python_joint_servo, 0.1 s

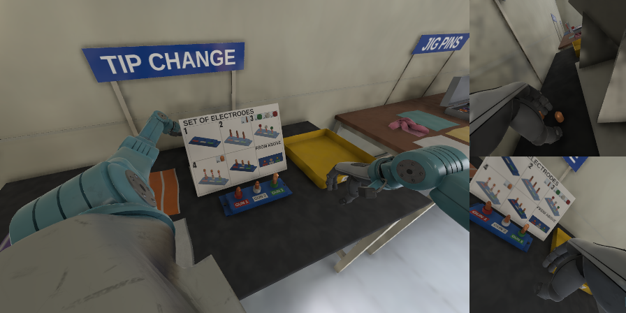R joints 91 -2 -83 65 76 -56 7, 546 137 157, 0 0 -100, 50 87 0, 35, tips 15 22 124, 21 71 125, 4 72 125. L joints 22 62 28 33 84 -69 -50, 394 721 53, 19 -26 -95, -96 -25 -13, 37, tips 15 -21 124, 21 -73 125, 4 -73 125. Torso joints 297. Base. Head 53 39. Camera 124 68 543, 47 62 -63, 80 -61 0
right.servo_j([1.582, -0.028, -1.456, 1.134, 1.331, -0.982, 0.123])
right.gripper.move(0.035)
right.move_thumb(0.015, 0.022, 0.124)
right.move_index(0.021, 0.071, 0.125)
right.move_middle(0.004, 0.072, 0.125)
left.servo_j([0.388, 1.074, 0.491, 0.583, 1.468, -1.206, -0.867])
left.gripper.move(0.037)
left.move_thumb(0.015, -0.021, 0.124)
left.move_index(0.021, -0.073, 0.125)
left.move_middle(0.004, -0.073, 0.125)
torso.move(0.297)
base.move(0.000, 0.000, 0.000)
head.move(0.921, 0.680)

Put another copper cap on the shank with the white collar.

right.move_index(0.021, 0.072, 0.125)
left.servo_j([0.481, 1.057, 0.427, 0.547, 1.436, -1.185, -0.868])
head.move(0.919, 0.680)
